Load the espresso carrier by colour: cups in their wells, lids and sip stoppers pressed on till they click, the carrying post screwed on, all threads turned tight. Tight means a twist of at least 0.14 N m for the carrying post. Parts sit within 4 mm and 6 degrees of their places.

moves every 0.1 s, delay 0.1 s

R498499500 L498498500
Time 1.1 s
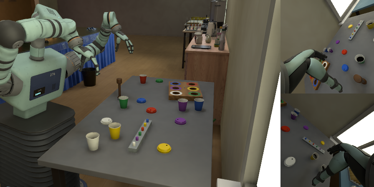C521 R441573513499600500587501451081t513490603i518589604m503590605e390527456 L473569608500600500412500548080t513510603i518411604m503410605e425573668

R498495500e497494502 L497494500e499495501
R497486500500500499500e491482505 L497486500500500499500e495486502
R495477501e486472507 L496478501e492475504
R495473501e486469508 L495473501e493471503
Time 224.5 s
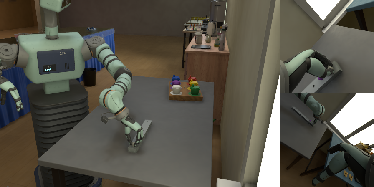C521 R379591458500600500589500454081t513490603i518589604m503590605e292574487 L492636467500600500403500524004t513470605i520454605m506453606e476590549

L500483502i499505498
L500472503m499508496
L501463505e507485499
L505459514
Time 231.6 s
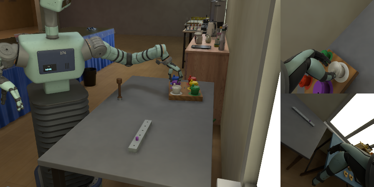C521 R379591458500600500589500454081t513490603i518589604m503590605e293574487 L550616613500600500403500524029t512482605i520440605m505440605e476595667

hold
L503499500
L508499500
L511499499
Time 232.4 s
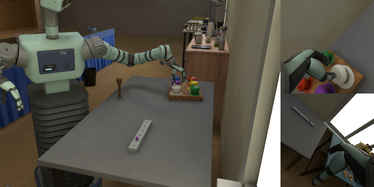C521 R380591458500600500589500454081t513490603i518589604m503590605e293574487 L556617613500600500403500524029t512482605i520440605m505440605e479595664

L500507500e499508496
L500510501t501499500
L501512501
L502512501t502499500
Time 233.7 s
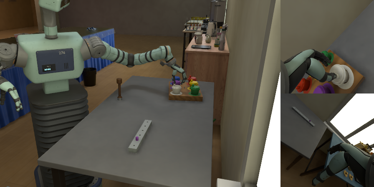C521 R379591458500600500589500454081t513490603i518589604m503590605e293574487 L556618612499600501403498524030t512483605i520440605m505440605e480596663

L498483500t502497500
L495481496500501499500t498500499
L492482489t497502499
L488489477500503500500
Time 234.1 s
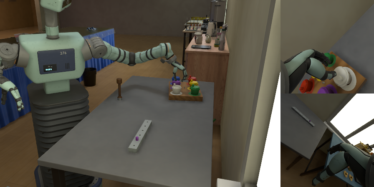C521 R380591458500600500589500454081t513490603i518589604m503590605e293574487 L556612611500600500403500524027t515479605i520440605m505440605e481593664

L483496465500505500500
L480498457500506500500e512497489
L477498453499506500500
L476498451499506500500
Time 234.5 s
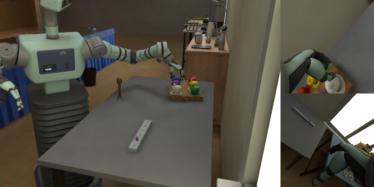C521 R380591458500600500589500454081t513490603i518589604m503590605e293574487 L550610597500600501405500530029t513482604i520440605m505440605e486590661

L476498451500506500500
L476499452500506500500
L476499451499507500500
L477498450499507501500e522486470
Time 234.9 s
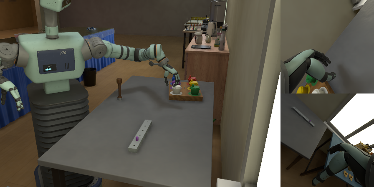C521 R379591458500600500589500454081t513490603i518589604m503590605e293574487 L538610572501600501408500540029t513482604i520440605m505440605e496582650

L477498451499507501500e521486465
L477498451499507500500e519488464
L476497451499506500500e517495460
L476498451499506501500e514506454
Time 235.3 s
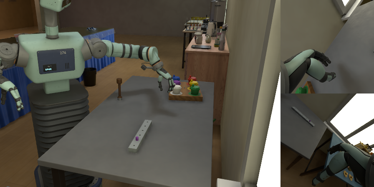C521 R380591458500600500589500454081t513490603i518589604m503590605e292574487 L529610553500600501412500548029t513482604i520440605m505440605e503577638

L477498451499507501500e510515451
L477498450499507500500e506520448
L476498449499507500500e502520446
L476497450499507500500e497518446
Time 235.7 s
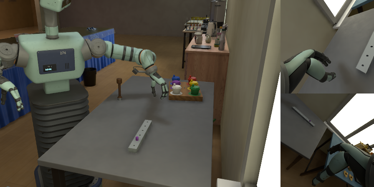C521 R380591458500600500589500454081t513490603i518589604m503590605e292574487 L519610531500600501417500556029t513482604i520440605m505440605e508582617

L476497451499506500500
L475498451499506500500
L476500451499507500500
L477506452499507500500
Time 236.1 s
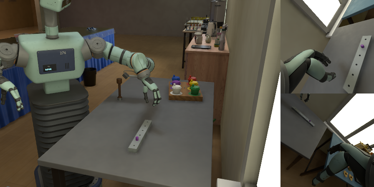C521 R379591458500600500589500454081t513490603i518589604m503590605e292574487 L509610509500600501423500563029t513482604i520440605m505440605e505587594

L478514454499506500500
L479524458499506500500
L482531464499505500500
L486532472499504500500
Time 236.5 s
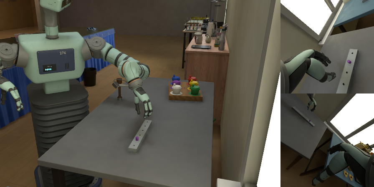C521 R379591458500600500589500454081t513490603i518589604m503590605e292574487 L499616488500600501429499571029t513482604i520440605m505440605e498592576

L490529480499503500500
L494521489
L497513496
L499506500
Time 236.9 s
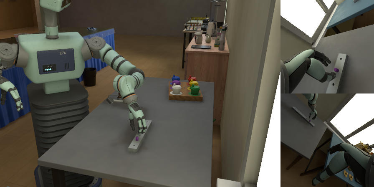C521 R379591458500600500589500454081t513490603i518589604m503590605e292574487 L495629479500600501432500573029t513482604i520440605m505440605e491596569

hold
hold
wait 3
L501498502
hold
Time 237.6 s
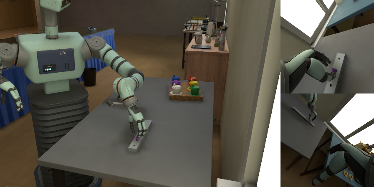C521 R379591458500600500589500454081t513490603i518589604m503590605e292574487 L494631478500600500432500573029t513482604i520440605m505440605e491597569

hold
hold
L500506501t500496500i500505500m500505500
L500512501
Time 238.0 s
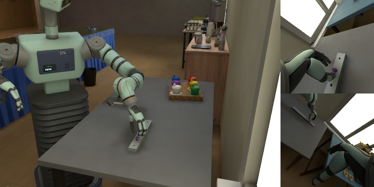C521 R379591458500600500589500454081t513490603i518589604m503590605e292574487 L495631478500600500432500573029t513482604i520440605m505440605e491597569

L500511501i500505500m500505500
L501508501t500497500i500505500m500505500
L500504501t500497500i500505500m500505500
Li500505500m500505500
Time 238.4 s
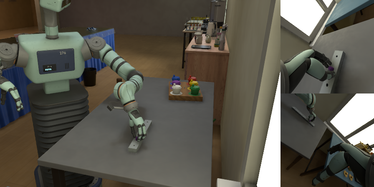C521 R379591458500600500589500454081t513490603i518589604m503590605e292574487 L495636478500600500432500573018t513477604i520447605m505447605e490599570

Lt500497500i500505500m500505500
Lt500497500i500505500m500505500
Lt500497500i500506500m500505500
Lt500496501i500506500m500505500
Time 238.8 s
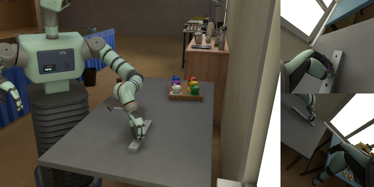C521 R379591458500600500589500454081t513490603i518589604m503590605e292574487 L495636478500600500432500573009t513474604i520453606m505453605e490599570

Lt500500501m500501500
Lt500495498i499503498m500503498
Lt501488496i498505497m499505497
Lt501486495i498505497m499506497
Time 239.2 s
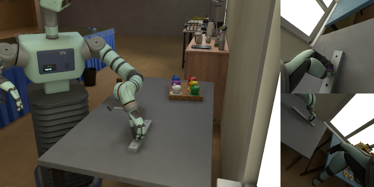C521 R379591458500600500589500454081t513490603i518589604m503590605e292574487 L495636478500600500432500573005t513473604i520456605m505454605e490599570

L500497501t501490497i499504498m500505498
L500491501t501490497i499506498m500506497
L500483502
L500472502
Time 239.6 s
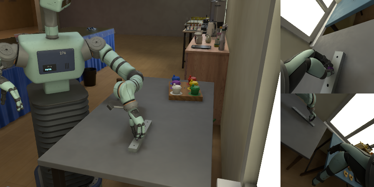C521 R379591458500600500589500454081t513490603i518589604m503590605e292574487 L495634478500600500432500574004t513472604i521456605m505454605e490599569

L501462504
L504458513
L508461524t501489496m499507497
L512469536t502487496i498506498
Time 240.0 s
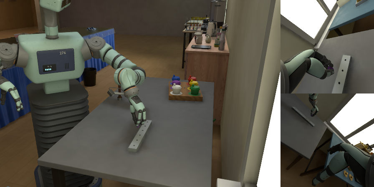C521 R379591458500600500589500454081t513490603i518589604m503590605e292574487 L496618482500600500432500573004t513472604i521456605m505454605e493594570

L516479545t502485495i497507497m500508496e522490536
L518489549i497508497
L518496551
L518498552m499509496
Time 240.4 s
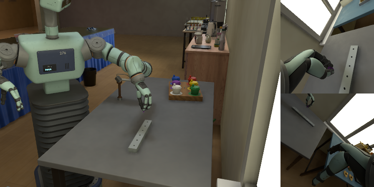C521 R379591458500600500589500454081t513490603i518589604m503590605e292574487 L503611501501600499432501574003t513471604i520456606m506454605e502590586

L518499552
L518500552
L518500552e502487555
L518499552e497486555
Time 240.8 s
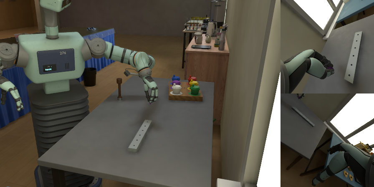C521 R379591458500600500589500454081t513490603i518589604m503590605e292574487 L511611523500600499432501574003t513471604i520456606m506455606e507586610

L518499552e493483555
L518499552e489484552
L518500551e484495549
L518500551e479508545
